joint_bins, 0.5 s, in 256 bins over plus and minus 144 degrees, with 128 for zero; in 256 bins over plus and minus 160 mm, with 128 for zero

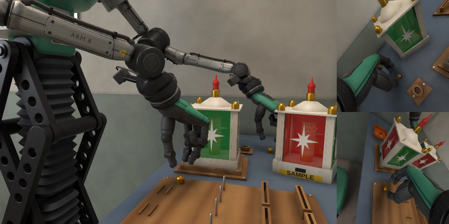R joints 24 42 -62 96 54 -38 -18, 379 -82 862, 0 0 -100, 50 87 0, 28, tips 15 25 124, 24 69 125, 6 68 126, -10 40 65, -21 39 59. L joints 27 24 -28 58 45 -41 -18, 564 253 851, 0 0 -100, -94 34 0, 28, tips 15 -25 124, 23 -68 125, 6 -68 125, -10 -41 66, -22 -39 59. Torso joints 451. Base. Camera 523 -604 1028, -31 94 -13, 95 31 0

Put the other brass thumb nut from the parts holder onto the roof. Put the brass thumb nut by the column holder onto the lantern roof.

127 126 127 123 129 131 125 76 128 128 128 128 128 128 128 128 128 128 128 128 128 128 128 130 125 127 120 131 133 122 75 128 128 128 128 128 128 128 128 128 128 128 128 128 128 128 128 128 128 128
